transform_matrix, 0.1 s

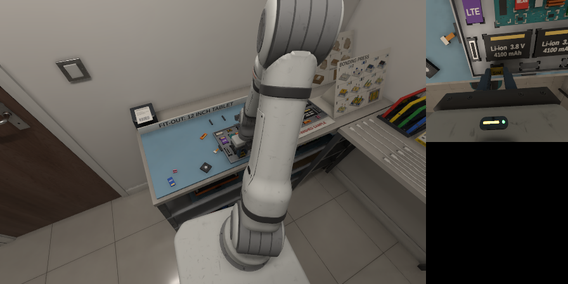R 392 -135 45, 0 0 -100, 13 -99 0, 27. Base. Head -17 52. Camera -4 128 697, 59 -18 -78, -29 -96 0
matrix: 0.992 0.129 0.001 0.392 0.129 -0.992 0.000 -0.135 0.001 0.000 -1.000 0.045; gripper: 0.027
base: 0.000 0.000 0.000
head: -0.299 0.899

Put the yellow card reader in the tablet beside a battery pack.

matrix: 0.992 0.129 0.001 0.392 0.129 -0.992 0.000 -0.136 0.001 0.000 -1.000 0.040; gripper: 0.021
